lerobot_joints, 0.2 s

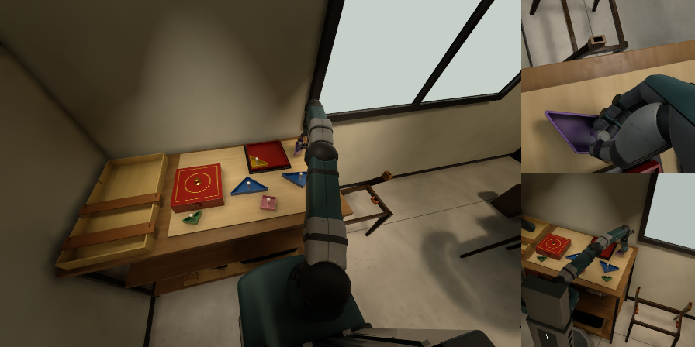R joints 21 69 31 80 125, 737 -240 94, 50 34 -80, -66 -45 -60, 11, tips 15 33 125, 24 60 126, 6 60 125. Torso joints 581. Base. Camera 17 156 731, 64 -14 -75, -22 -98 0
{"j1.pos": 21.0, "j2.pos": 69.0, "j3.pos": 30.7, "j4.pos": 80.3, "j5.pos": 124.6, "grip.pos": 12, "thumb_x.pos": 14.9, "thumb_y.pos": 33.2, "thumb_z.pos": 124.7, "index_x.pos": 24.4, "index_y.pos": 59.6, "index_z.pos": 125.6, "middle_x.pos": 6.5, "middle_y.pos": 59.7, "middle_z.pos": 125.2, "t1.pos": 581.3, "forward.pos": 0.0, "left.pos": 0.0, "turn_left.pos": 0.0}

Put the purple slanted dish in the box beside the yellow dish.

{"j1.pos": 20.6, "j2.pos": 66.0, "j3.pos": 32.3, "j4.pos": 81.7, "j5.pos": 119.0, "grip.pos": 8, "thumb_x.pos": 15.2, "thumb_y.pos": 35.5, "thumb_z.pos": 124.1, "index_x.pos": 24.0, "index_y.pos": 57.8, "index_z.pos": 125.0, "middle_x.pos": 6.4, "middle_y.pos": 58.9, "middle_z.pos": 124.6, "t1.pos": 581.4, "forward.pos": 0.0, "left.pos": 0.0, "turn_left.pos": 0.0}
